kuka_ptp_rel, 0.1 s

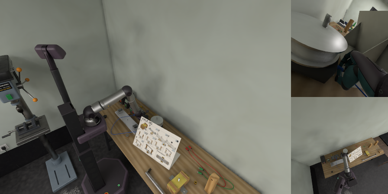R joints 11 73 9 89 89 -59 -14, 536 -196 28, 11 -26 -96, -6 -97 25, 1, tips 18 35 105, 19 57 108, 6 45 63, -10 43 56, -22 42 51. Torso joints 806. Base. Camera -150 -1053 1229, 49 66 -57, 79 -62 -3

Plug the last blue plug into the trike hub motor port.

PTP_REL {A1 -0.02, A2 0.06, A3 0.03, A4 -0.13, A5 0.06, A6 -0.04, A7 -0.09}
GRIP(0.0)
